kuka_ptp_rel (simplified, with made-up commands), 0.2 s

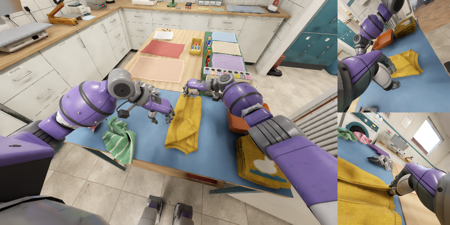R joints 71 11 -48 42 101 -55 -76, 609 18 34, 11 38 -92, 25 88 40, 0, tips 14 39 125, 21 51 126, 4 50 126, -12 47 122. L joints 44 46 -35 128 68 -77 -15, 363 98 99, 0 1 -100, -34 94 1, 32, tips 15 -23 124, 21 -70 125, 4 -70 126, -13 -71 122. Torso joints 496. Base. Camera 121 15 501, 58 13 -80, 21 -98 0

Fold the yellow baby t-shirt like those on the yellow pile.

R: PTP_REL {A1 -0.49, A2 -0.61, A3 1.47, A4 -2.69, A5 1.46, A6 -0.84, A7 -3.42}
L: GRIP(32.5)
